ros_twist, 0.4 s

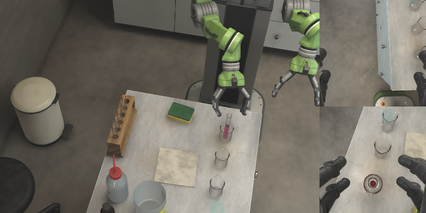R 610 32 196, 61 17 -77, 27 -96 0, 73, tips 18 -45 147, 18 45 147, -18 45 147, -18 -44 146. L 550 245 266, 52 -3 -85, -5 -100 0, 126, tips 18 74 147, 18 -74 147, -18 -74 147, -18 74 147. Camera 1717 15 1673, -58 -13 -80, -22 98 0

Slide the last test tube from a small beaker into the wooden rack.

right_twist: {linear: {x: 0.001, y: 0.001, z: -0.067}, angular: {x: 0.00, y: 0.00, z: 0.00}}
right_gripper: {position: 0.049}
right_thumb: {thumb_x: 0.000, thumb_y: 0.037, thumb_z: 0.000}
right_index: {index_x: 0.000, index_y: -0.035, index_z: 0.000}
right_middle: {middle_x: 0.000, middle_y: -0.034, middle_z: 0.000}
right_ring: {ring_x: 0.000, ring_y: 0.036, ring_z: 0.000}
left_twist: {linear: {x: 0.000, y: 0.000, z: 0.000}, angular: {x: 0.00, y: 0.00, z: 0.00}}
left_gripper: {position: 0.126}
left_thumb: {thumb_x: 0.000, thumb_y: 0.000, thumb_z: 0.000}
left_index: {index_x: 0.000, index_y: 0.000, index_z: 0.000}
left_middle: {middle_x: 0.000, middle_y: 0.000, middle_z: 0.000}
left_ring: {ring_x: 0.000, ring_y: 0.000, ring_z: 0.000}
